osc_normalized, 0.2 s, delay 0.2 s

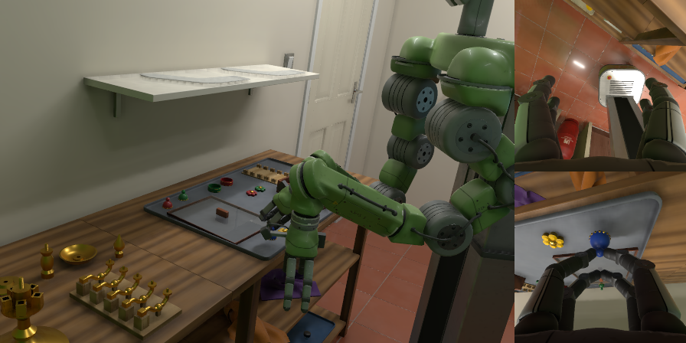R 424 -120 73, 41 -35 -84, 65 76 0, 8, tips 18 -12 146, 18 12 146, -18 6 144, -18 -6 144. L 363 218 86, 0 0 -100, 0 -100 0, 126, tips 18 74 147, 18 -74 147, -18 -74 147, -18 74 147. Base. Camera 470 1127 657, 1 -95 -33, -99 -4 11

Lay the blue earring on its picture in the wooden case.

[0.228, -0.061, 0.011, -0.003, 0.014, 0.053, 1.00, 0.000, 0.000, 0.000, 0.000, 0.000, 0.000, 0.000, 0.000, 0.000, 0.000, 0.000, 0.000, 0.000, 0.002, -0.001, 0.000, 0.000, 0.000, -1.00, 0.000, 0.000, 0.000, 0.000, 0.000, 0.000, 0.000, 0.000, 0.000, 0.000, 0.000, 0.000, 0.000, 0.000, 0.000]
